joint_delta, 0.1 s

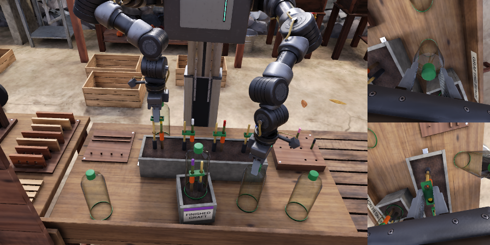R joints 100 18 -115 102 -67 5 78, 508 -146 1044, 0 -1 -100, -100 -9 0, 19. L joints 92 10 -126 53 -61 22 22, 660 220 991, 0 0 -100, 90 -43 0, 44. Torso joints 881. Base. Camera 1316 35 1689, -77 -8 -63, -11 99 2

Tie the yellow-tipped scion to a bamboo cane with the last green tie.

R479497493488510483491494 B500500500
